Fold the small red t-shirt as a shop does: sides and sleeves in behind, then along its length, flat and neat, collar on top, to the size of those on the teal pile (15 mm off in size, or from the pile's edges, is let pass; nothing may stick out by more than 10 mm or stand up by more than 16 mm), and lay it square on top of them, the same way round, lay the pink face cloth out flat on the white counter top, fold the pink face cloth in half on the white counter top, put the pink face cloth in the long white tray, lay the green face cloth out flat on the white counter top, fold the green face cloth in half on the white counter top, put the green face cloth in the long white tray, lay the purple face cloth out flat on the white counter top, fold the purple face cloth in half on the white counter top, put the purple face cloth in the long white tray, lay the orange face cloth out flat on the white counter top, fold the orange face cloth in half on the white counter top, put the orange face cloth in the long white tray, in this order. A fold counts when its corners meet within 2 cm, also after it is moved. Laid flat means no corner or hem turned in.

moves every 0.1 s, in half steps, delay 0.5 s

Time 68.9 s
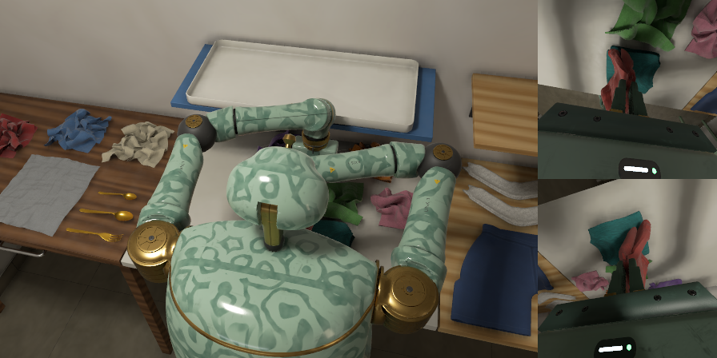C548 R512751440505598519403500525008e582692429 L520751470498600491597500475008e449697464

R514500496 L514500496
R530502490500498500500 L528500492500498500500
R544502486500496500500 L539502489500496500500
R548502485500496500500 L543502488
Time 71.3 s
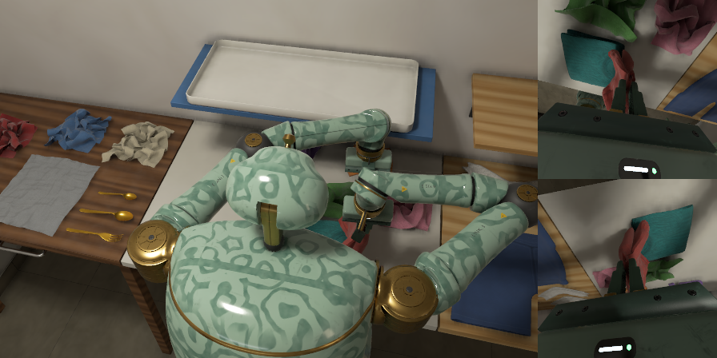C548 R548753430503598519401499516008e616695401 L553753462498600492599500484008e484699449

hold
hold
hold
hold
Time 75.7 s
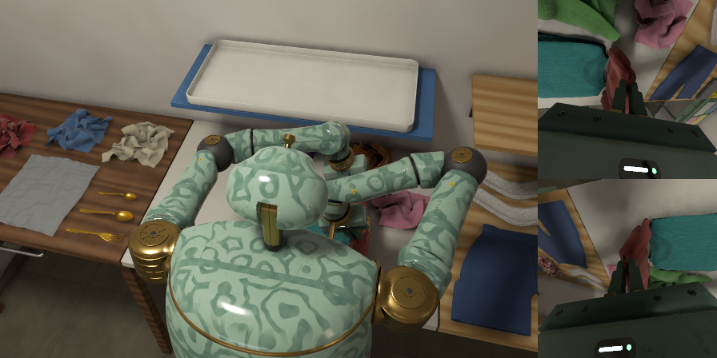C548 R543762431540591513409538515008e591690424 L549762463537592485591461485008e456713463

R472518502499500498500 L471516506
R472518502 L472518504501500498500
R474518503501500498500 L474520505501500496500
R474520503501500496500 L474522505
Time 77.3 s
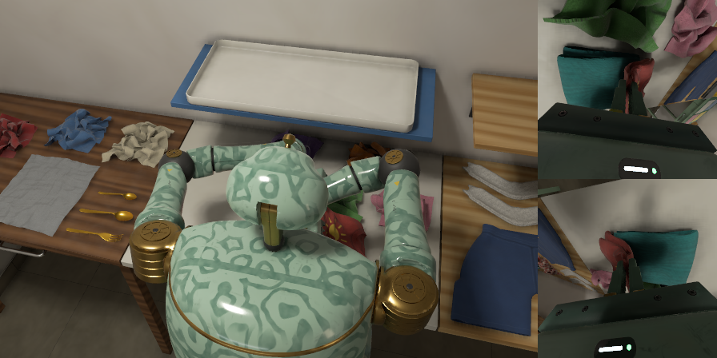C548 R521779435547587511412546515008e562704435 L526779466543589484588455485007e431726463

R478524504499500498500 L477524506
R479526502499500496500 L478526504499500498500
R479526502 L478526504499500498500
R480524503501498498500 L478524504499500496500
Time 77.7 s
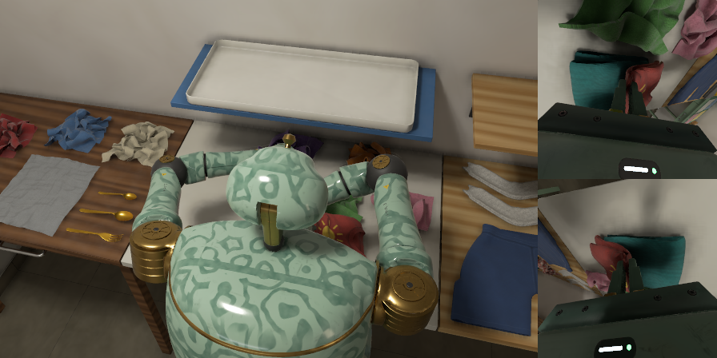C548 R516784435549587511413547515007e556707436 L521784467545588484587453485007e426729462

R489514501 L487514502
R496504499
hold
hold
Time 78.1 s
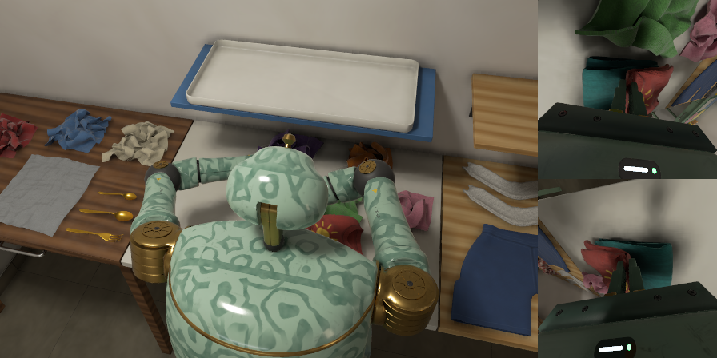C548 R512789436551585511414549515007e549711435 L517789468547587483586451486007e421733460

hold
hold
hold
hold
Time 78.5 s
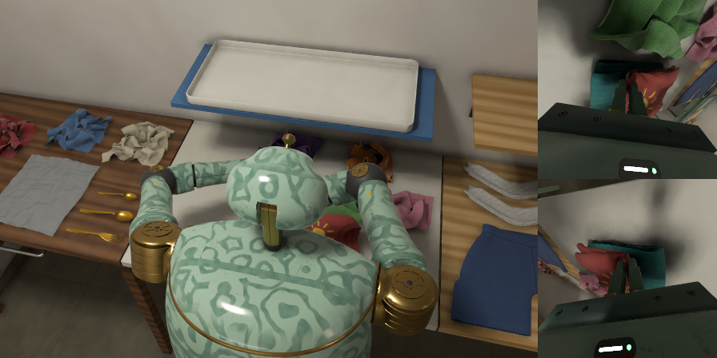C548 R510791436551585511414550514008e547712435 L515791468548586483585450485008e419734459

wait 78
R492504498499502498500 L492502500501498498500
R486506498497502495500 L485506500
R482506497497500495500 L482506499499500496500
R484506497499500496500 L484504499499500496500
R488504498 L489504501
R492502500 L493502502
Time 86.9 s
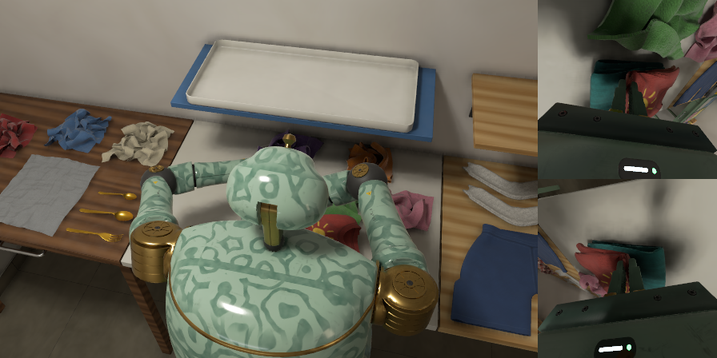C548 R510791437551585511414550514008e546713435 L515791468548586483585450486008e419734458

L496500501
hold
hold
hold
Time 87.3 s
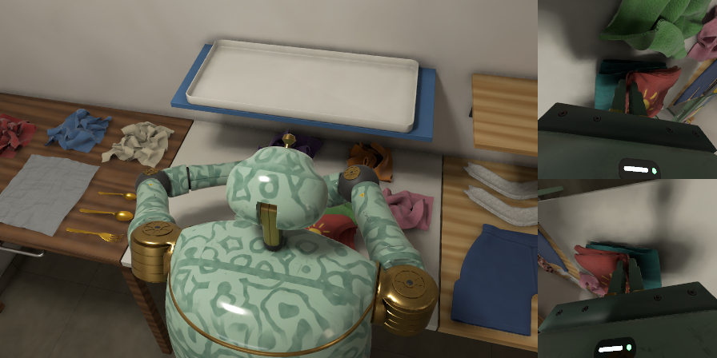C548 R506793436554583510416553514008e541714434 L512793468550585483584447486008e415735457

hold
hold
hold
hold
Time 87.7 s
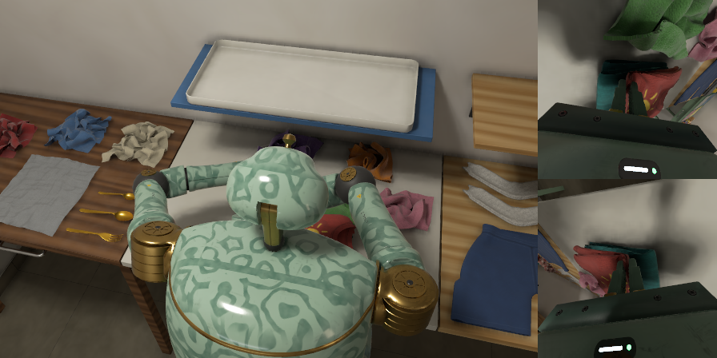C548 R506793436554583510416553514008e541714434 L511793468550585483584447486008e414735457

R494500500500500506513 L496500501502500507513
R487500502502500515521e525512501 L489498503504500516521
R484496504504500522500 L484494504504500522500
R484494504505500526500 L481494501505500526500
R480494504505500526500 L479494502505500526500
R476494503505500525500 L476494503505500526500
R469496505505500525500 L470494503503500524500
R465496506505500525500 L465494504503500524500
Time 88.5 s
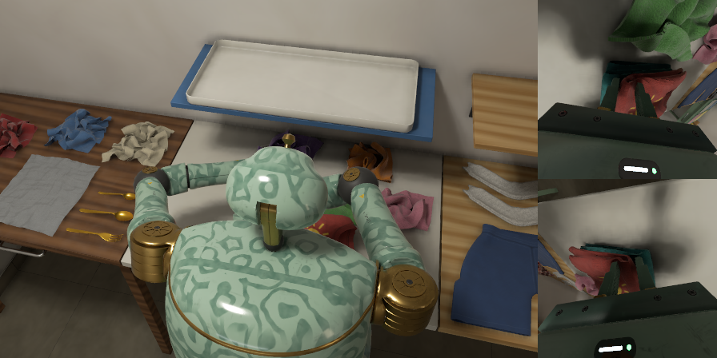C548 R503793437546588511412545515029e545716435 L509793469542589484588455485029e416732458

R463492506504500522500 L463490504504500522500
R467484505504498520500 L467482505503500520500
R474472503503498520500 L474470503503500520500
R483460501503500520500e524480503 L485460502503500520500
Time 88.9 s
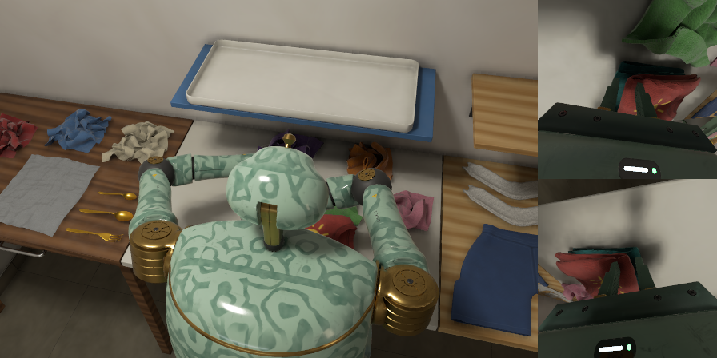C548 R498792438529594514405527516029e551718435 L503792470525596487595473484029e420726461

R498450499504500520500 L499450498503500520500
R509450498505500518500 L507450496503500518500
R509468497 L509466497503500511500
R502488499
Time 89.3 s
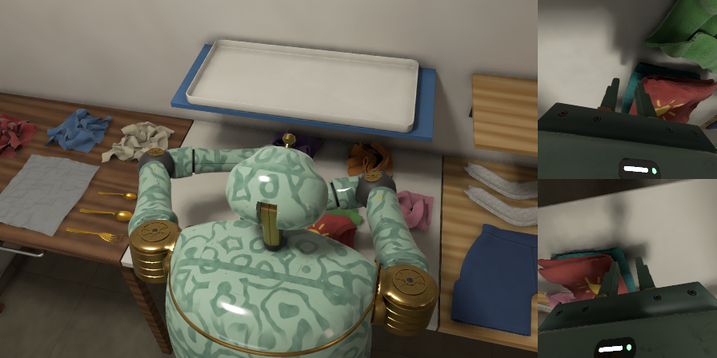C548 R491788439515597517402512516029e554719434 L496788471511599490598488484029e421720463

R498498499 L498498499499500502500
hold
hold
hold
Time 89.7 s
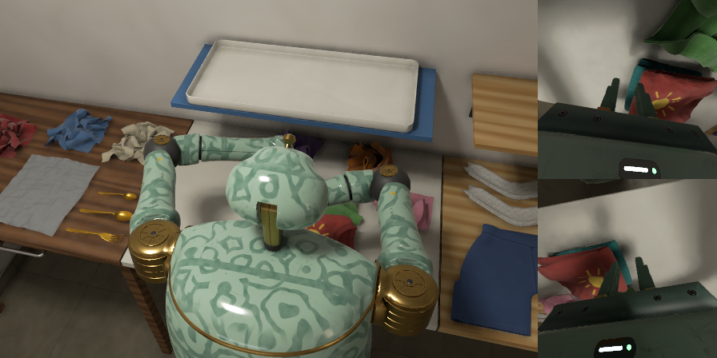C548 R492779439503598519401500517029e562714435 L497779470499600492599500484029e427712465

L500500500
R513500498 L512500495
R537500494 L535498488498500499500
R555500491500500500504 L556498481498500499504
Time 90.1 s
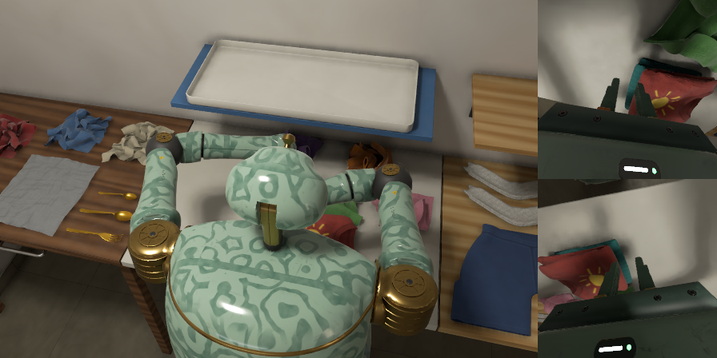C548 R492779439503598519401500517029e561714435 L497779471498600492599500484029e427711465

R564500490 L563500479498500499500
R562502489502500501500 L560504480498500499503
R557506490e558504482 L554508481498500501500
R550512492501500498505e549510483 L549512481498500501503
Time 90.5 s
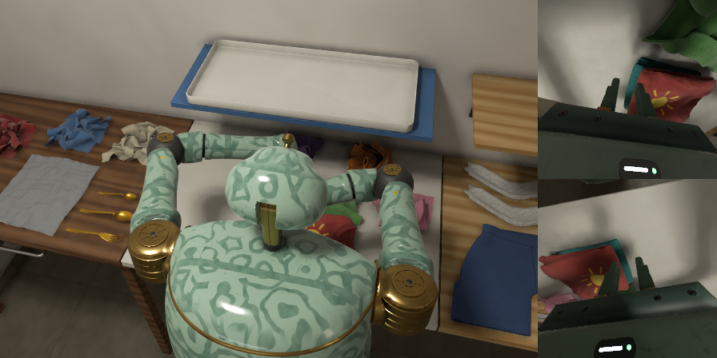C548 R495779438503598519401500517029e565714434 L500779470498600491599500484029e430711466

R543518494501500498500 L542516485498500499500
R533522495 L533520489496500499500
R525524495502500501500 L524524490
R518528495 L519528493498500499500
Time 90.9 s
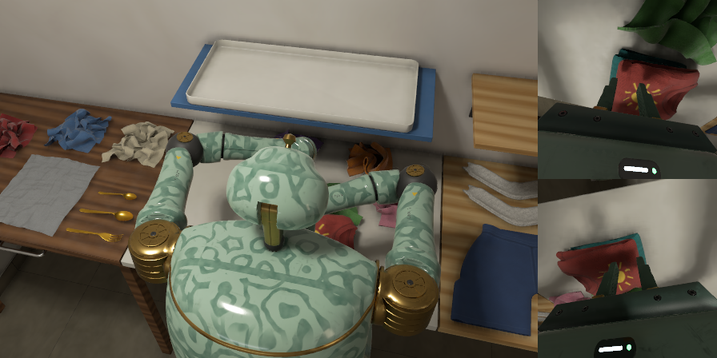C548 R508780436503598520401499517033e577713431 L512780466498599489599501484035e442712465

R513532498502500499500 L512530495498500499500
R508532500502500499503 L507530496498500499503
R502532499 L502530499498500499500
R501532498e496508501 L501530498498500501500
